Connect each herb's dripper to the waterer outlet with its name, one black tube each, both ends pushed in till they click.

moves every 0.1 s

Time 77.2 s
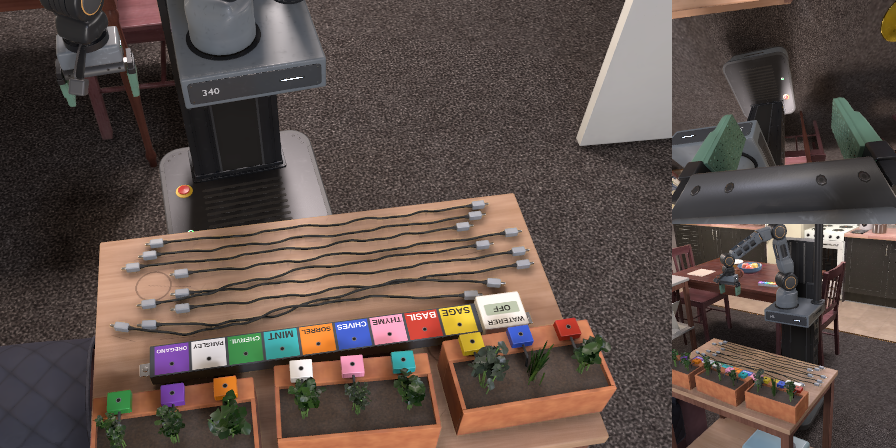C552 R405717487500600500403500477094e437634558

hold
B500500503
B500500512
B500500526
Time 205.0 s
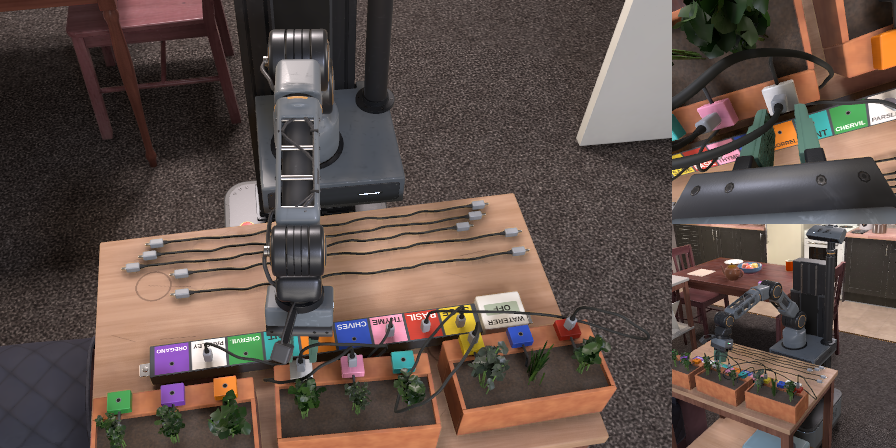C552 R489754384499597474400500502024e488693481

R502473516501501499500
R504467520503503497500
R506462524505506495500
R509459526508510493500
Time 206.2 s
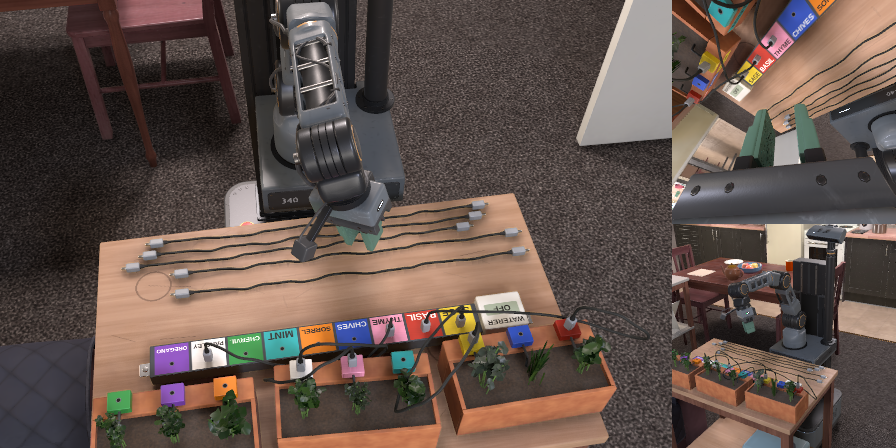C552 R515721414527596505415522548024e491683495

R542506521512513490500
R541508521512513490500
R541511520511513489500
R541513520511513489500
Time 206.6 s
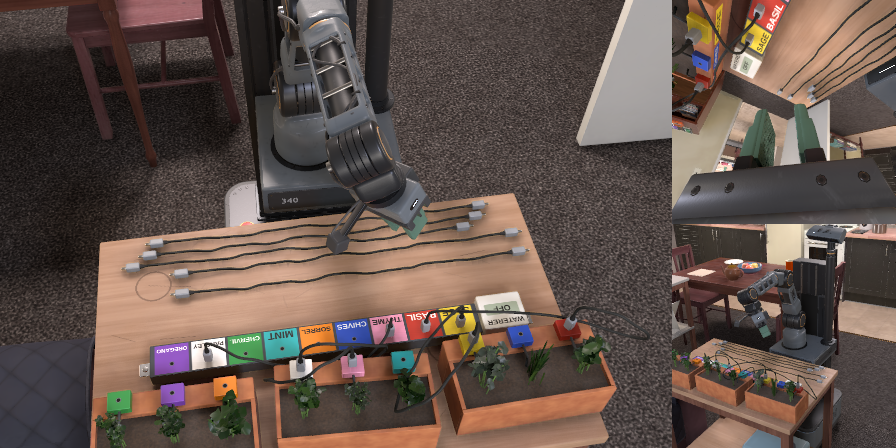C552 R532725423542590513429524567024e493682499

R541516521511514490500
R540518520511514490500
R539520520511513490500
R538522519512513489500
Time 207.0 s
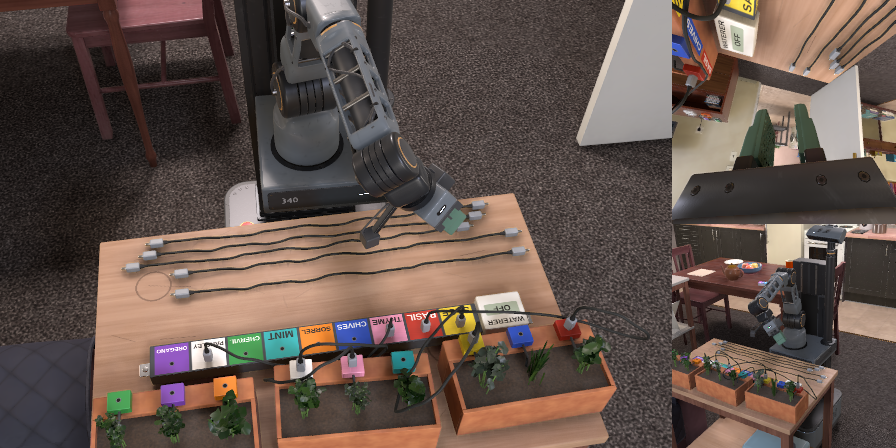C552 R547731430555581517445521581024e496680503

R538523519512513490500
R537525519511513490500
R536527519510513490500
R535528518511513490500
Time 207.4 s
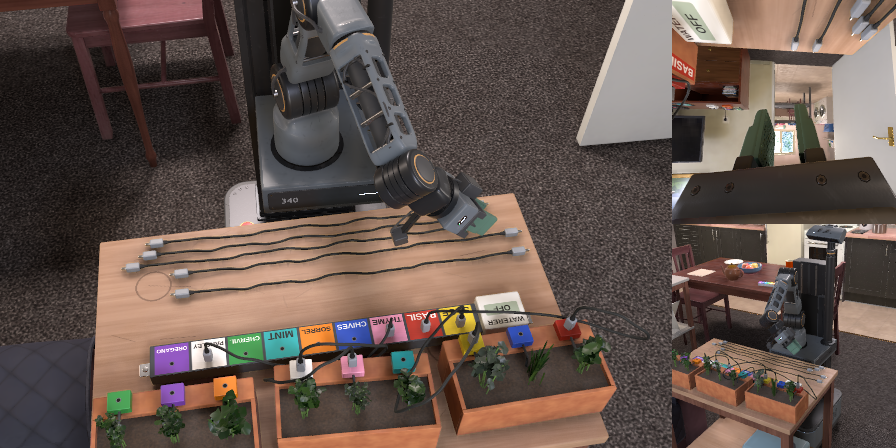C552 R565743439571568517466512593024e498680504

R534530517511514490500
R533533515510513490500
R531534514508510492500
R528534511506507494500
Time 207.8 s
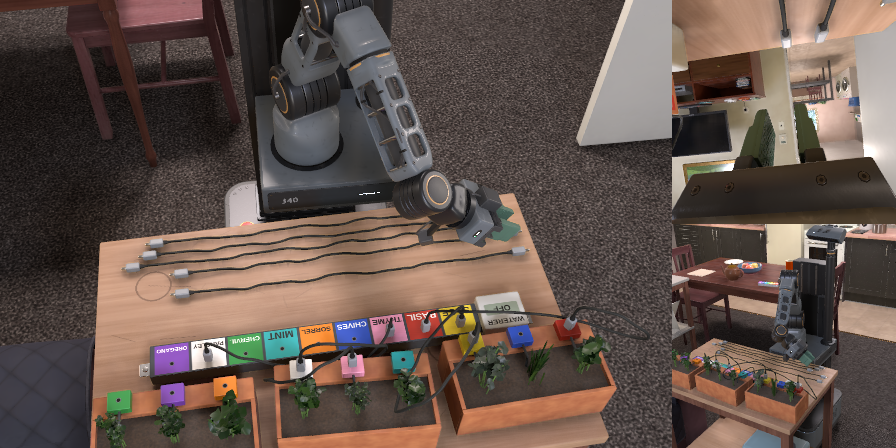C552 R578756446582556513483502599024e503681502

R521531508504505497500
R515526505502503498500
R510519503
R506512501
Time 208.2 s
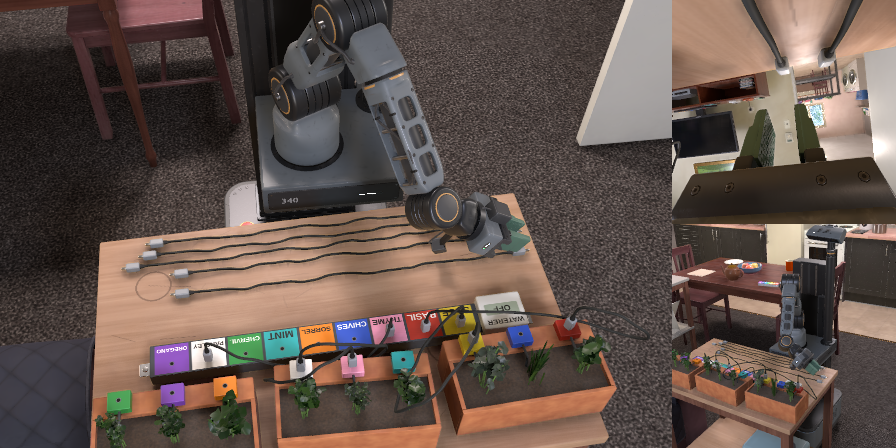C552 R584766448583554512486499599024e508685498

hold
hold
hold
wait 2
R501504501
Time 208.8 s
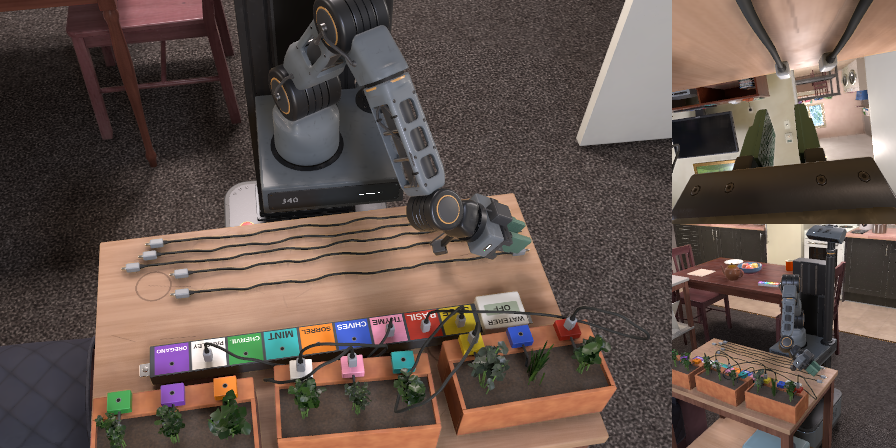C552 R585767448583554512486500599024e508685497

R502509503500499500500
R502514504
R501514503499499500500
R501514502499499501500
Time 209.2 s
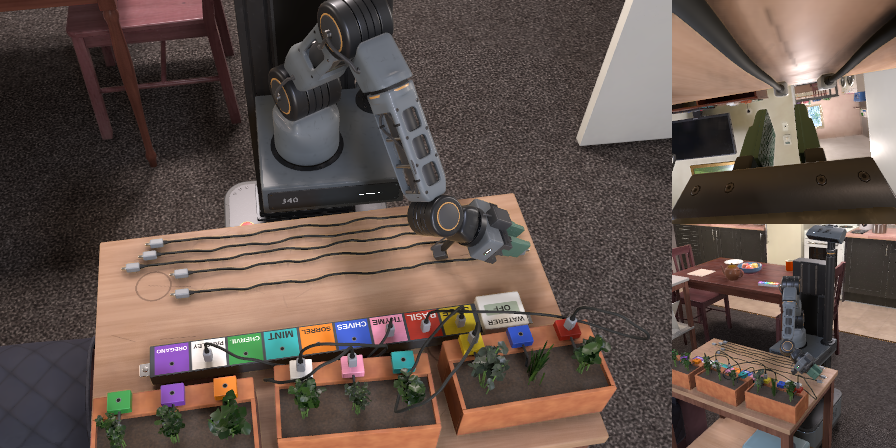C552 R585772449583554513485500599024e510687496

R501512501
R501510501
R500509501
R500507500
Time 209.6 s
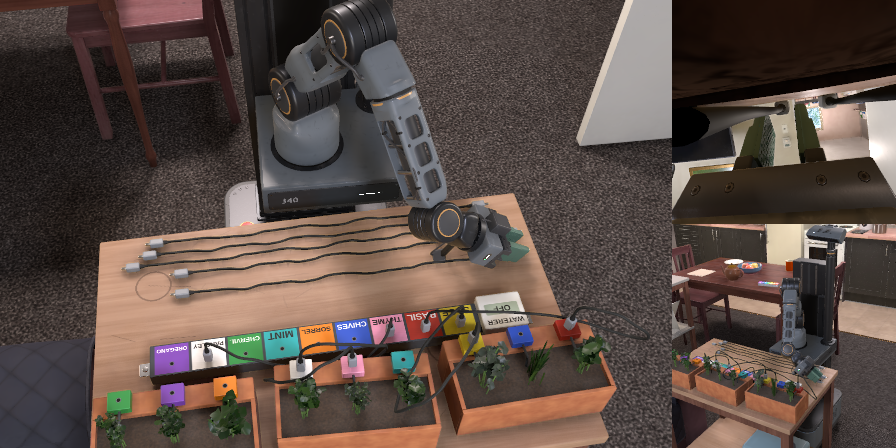C552 R586776449583555513485500599024e512689494

R500506500
R500504500
hold
hold
R500502500500500500476
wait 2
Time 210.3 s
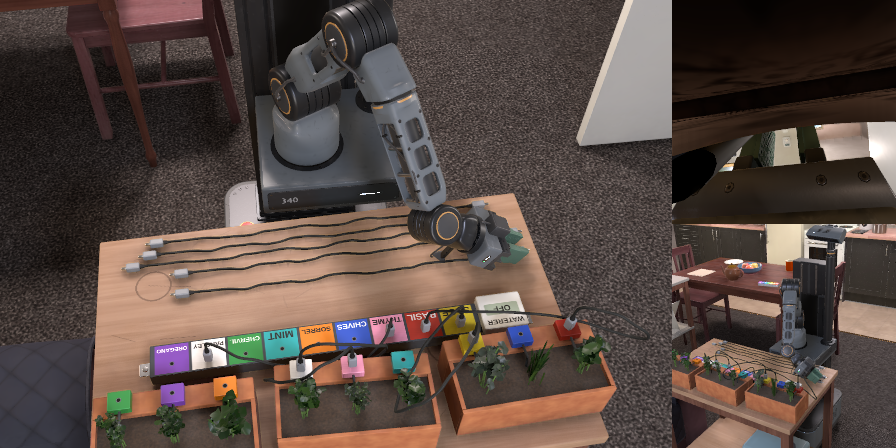C552 R586777449583554513485500599024e512689493

hold
hold
hold
R500502499
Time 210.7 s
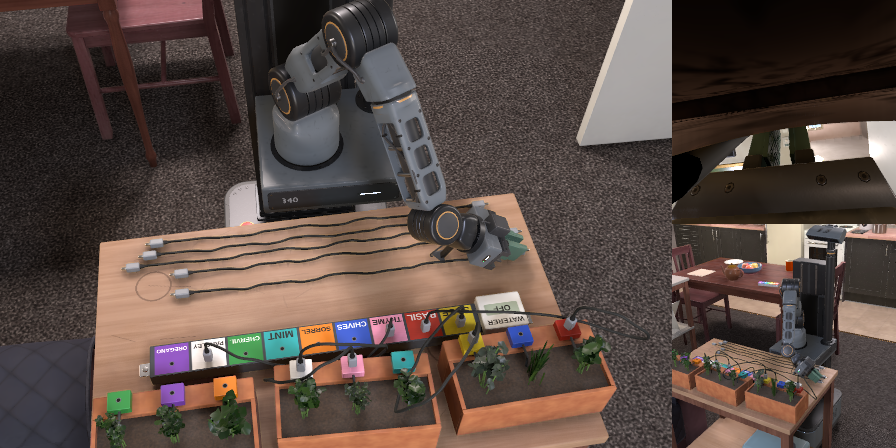C552 R586777450583554513484500599012e512689493

hold
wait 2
R498495499
R495488498
R490477497498499501500
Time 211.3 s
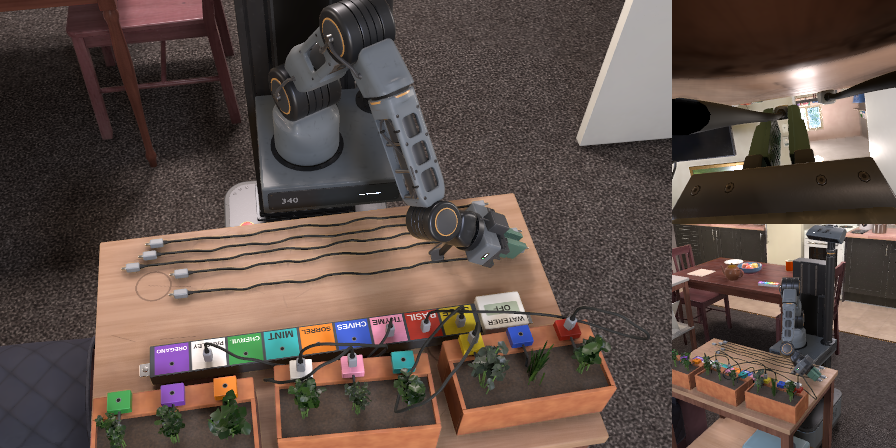C552 R584774449583555513485500599012e511688494

R487471497497497503500
R484466496493494505500
R482465494490491508500
R480467492488489509500
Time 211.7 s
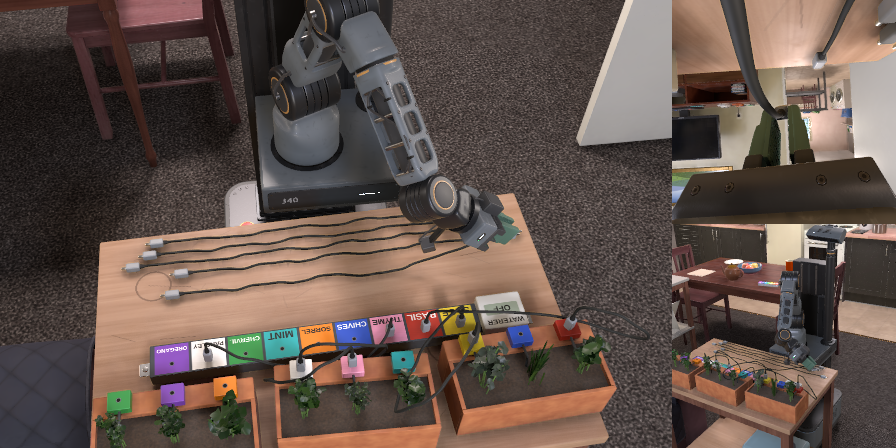C552 R577760447576563514475510596012e505683501

R480470491487488510500
R479473491487488510500
R477474490486488510500
R475477489486489509500
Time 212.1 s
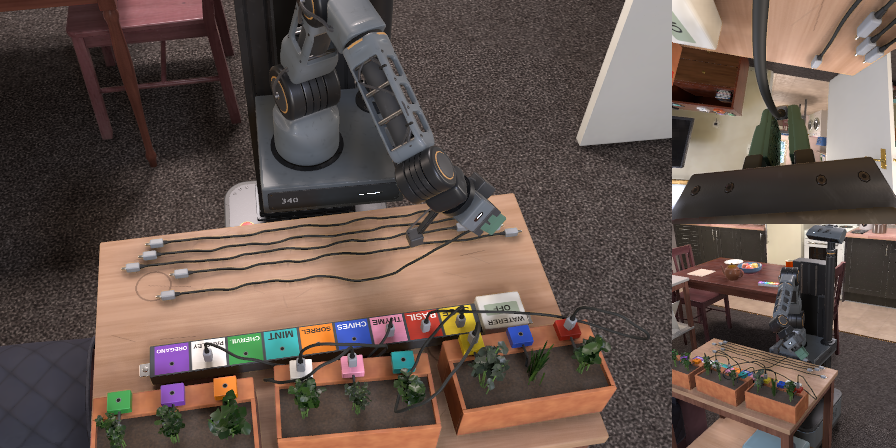C552 R568749443564576513456523587012e500679506

R475480488487489509500
R474483487487489510500
R473485486487488510500
R472486486487488510500
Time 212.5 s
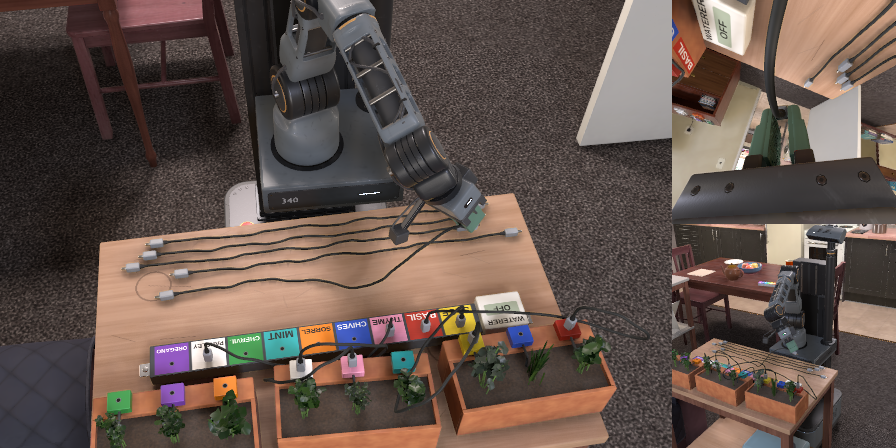C552 R557742438552585507439531573012e497678509

R471487485487489510500
R471489486487489510500
R471490486487488510500
R471491486487488510500
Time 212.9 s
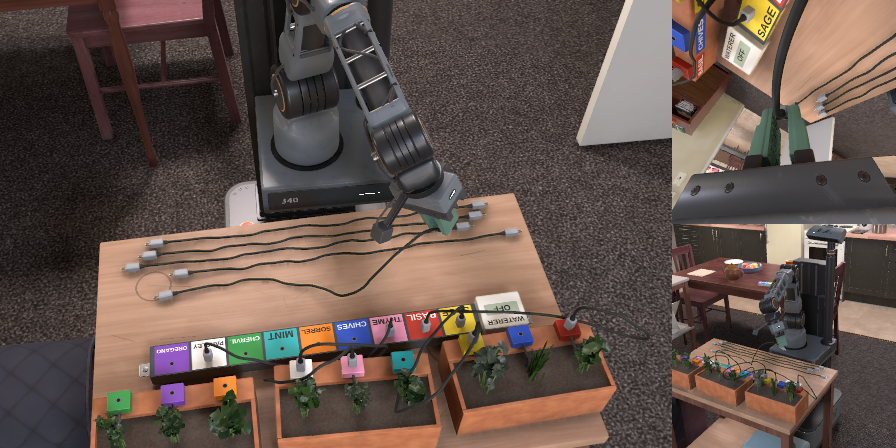C552 R545737432538592498423533555012e495677511

R470491485486489510500
R470493485486489509500
R470494485486488509500
R470496485487488510500
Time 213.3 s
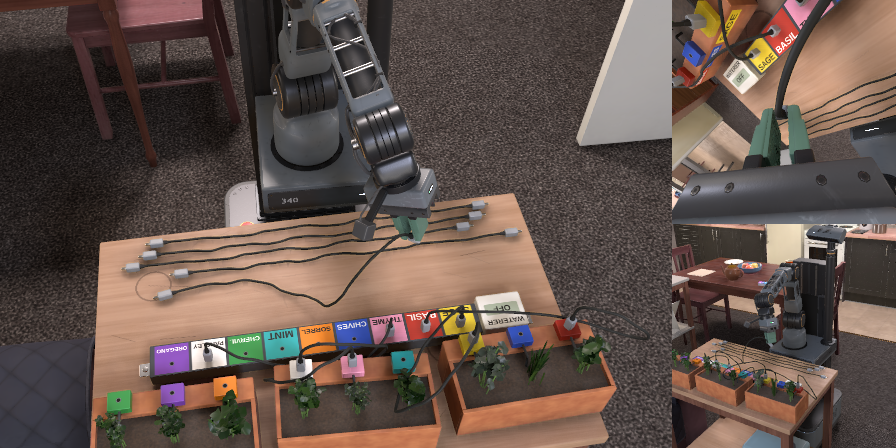C552 R532734425527595485411531534012e493676513

R470497485487489510500
R470499485487489510500
R470502484486489510500
R472508483486489510500
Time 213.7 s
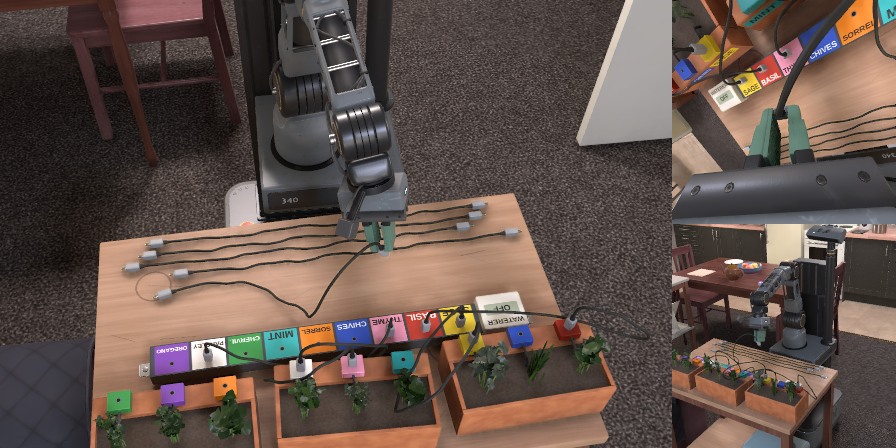C552 R519734419518594470404522514012e491676516

R475514482487489510500
R480520483487489510500
R484525483486489510500
R488530483486489509500
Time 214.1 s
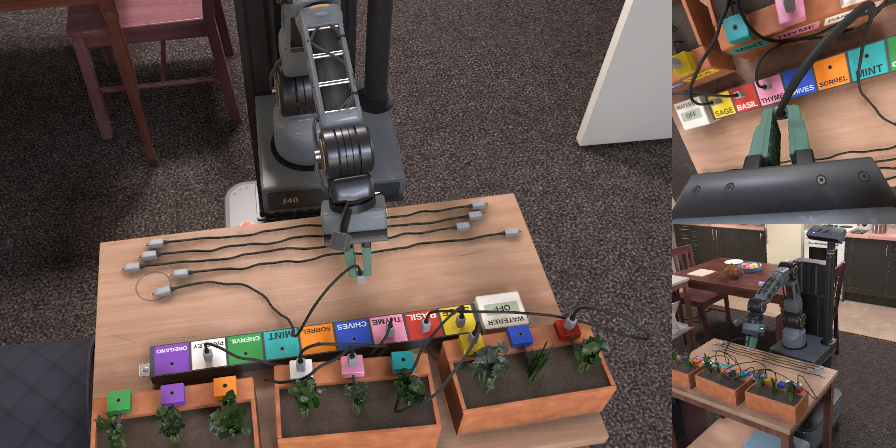C552 R511743412511589455401509494012e490676515

R491534482488490508500
R495534484492493506500
R498531487495496504500
R500524491
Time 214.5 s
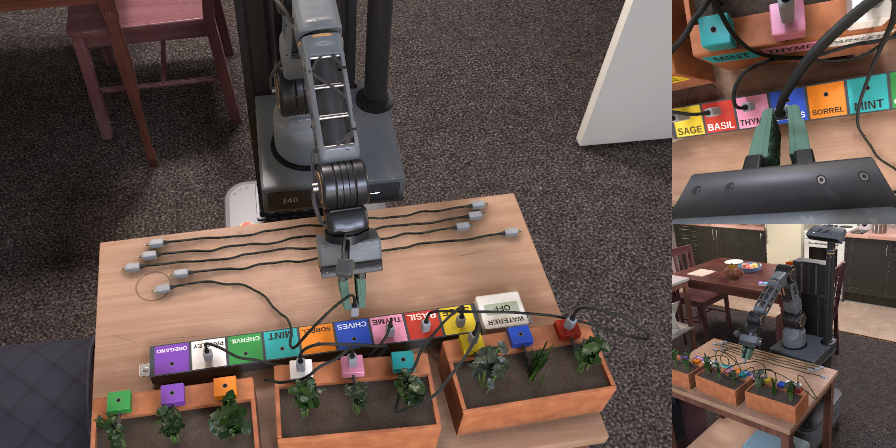C552 R509757406508584447401500485012e491678509

R500517493499499500500
R500509496
hold
hold
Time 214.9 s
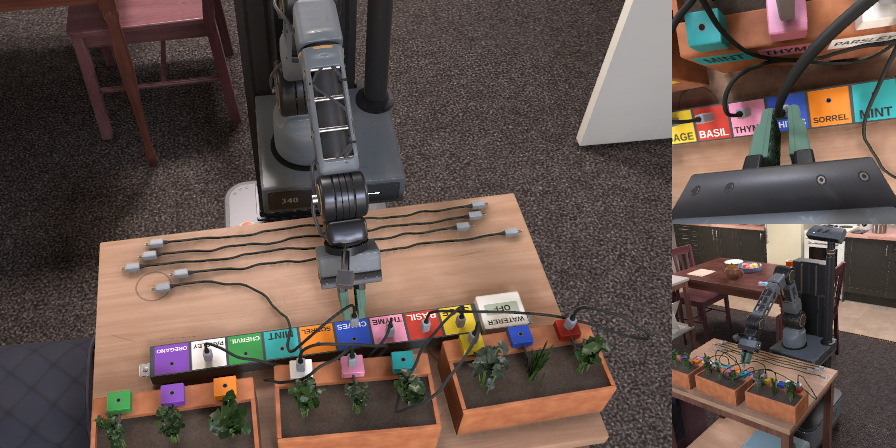C552 R509760404509584446401500484012e492679505

hold
hold
hold
hold
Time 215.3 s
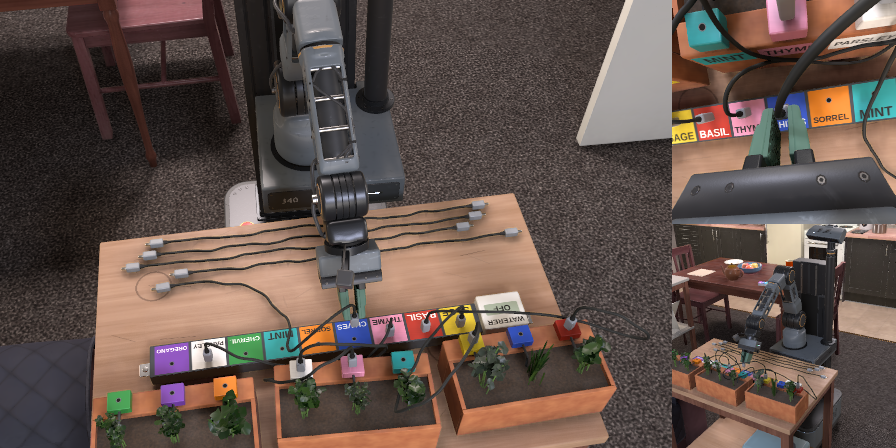C552 R509760404509584446401501484012e492679505

R501506499
R501512499
R500515499
R500513499
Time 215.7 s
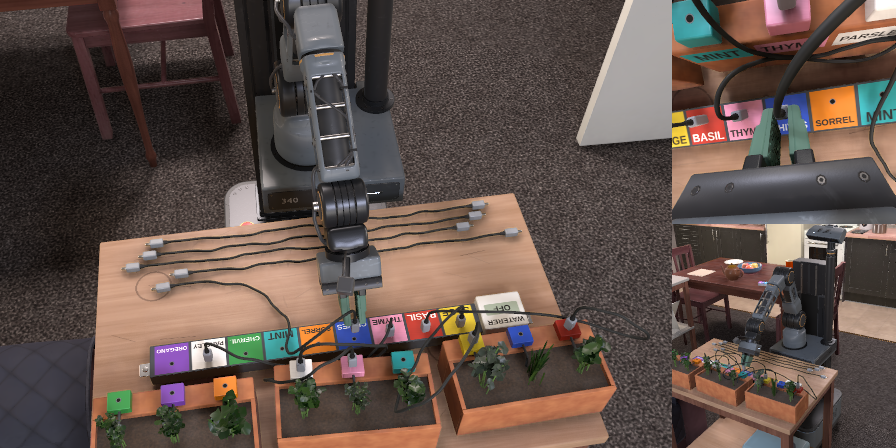C552 R510764404509584446401501484012e492680503

R500511499
R500509499
R500506500
R500505500
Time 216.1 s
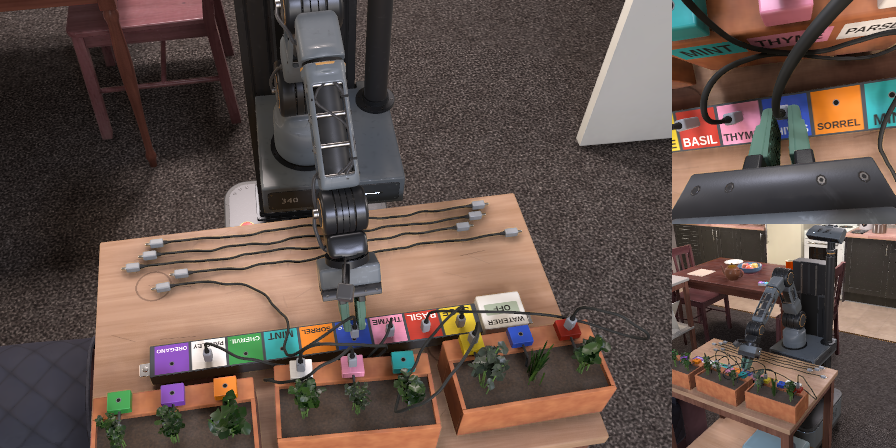C552 R510768404509584446401501484012e492680501

R500505500
R500505500
R500506500501499501500
R500507501502499501500
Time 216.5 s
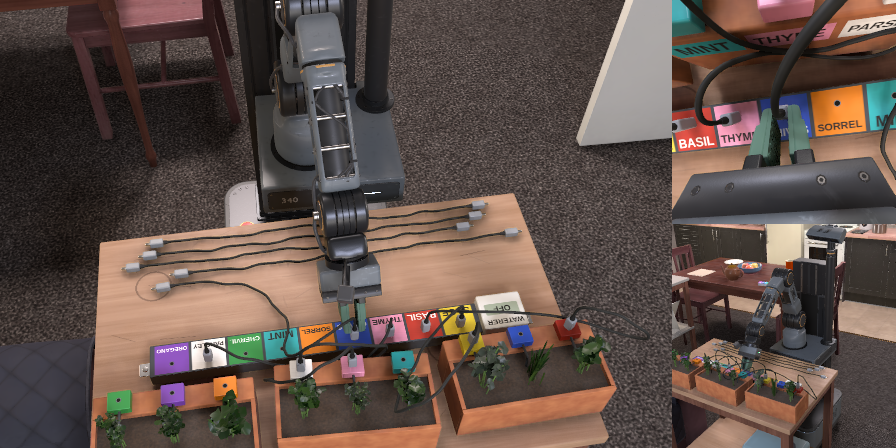C552 R509769403509584446401500484012e492681501

R500508501
R500508501502500500500
R500509501503500500500
R500509501
